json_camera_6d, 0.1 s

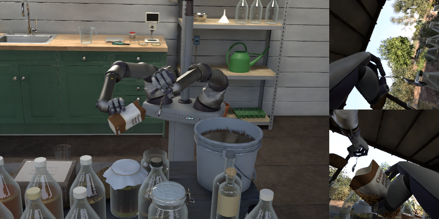R -171 33 1617, 27 59 -76, -16 -76 -64, 78, tips 18 1 137, 27 97 139, 6 93 138, -16 96 134. L 12 -58 1449, 35 64 -69, 49 50 71, 0, tips 18 -41 112, 24 -58 113, 5 -36 102, -11 -28 77. Camera 856, 3 -94 -35
{"right": {"position": [-0.171, 0.033, 1.617], "rotation": [0.949, -0.294, 0.111, -0.159, -0.755, -0.636], "gripper": 0.078, "thumb": [0.018, 0.001, 0.137], "index": [0.027, 0.097, 0.139], "middle": [0.006, 0.093, 0.138], "ring": [-0.016, 0.096, 0.134]}, "left": {"position": [0.012, -0.058, 1.449], "rotation": [-0.798, 0.585, 0.141, 0.492, 0.500, 0.712], "gripper": 0.000, "thumb": [0.018, -0.041, 0.112], "index": [0.024, -0.058, 0.113], "middle": [0.005, -0.036, 0.102], "ring": [-0.011, -0.028, 0.077]}}

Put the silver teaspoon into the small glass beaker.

{"right": {"position": [-0.156, 0.053, 1.621], "rotation": [0.910, -0.406, 0.078, -0.246, -0.682, -0.688], "gripper": 0.062, "thumb": [0.018, 0.018, 0.137], "index": [0.027, 0.094, 0.139], "middle": [0.005, 0.085, 0.137], "ring": [-0.016, 0.095, 0.134]}, "left": {"position": [0.012, -0.062, 1.448], "rotation": [-0.797, 0.586, 0.144, 0.496, 0.498, 0.711], "gripper": 0.000, "thumb": [0.018, -0.041, 0.111], "index": [0.024, -0.057, 0.113], "middle": [0.005, -0.037, 0.104], "ring": [-0.011, -0.028, 0.078]}}
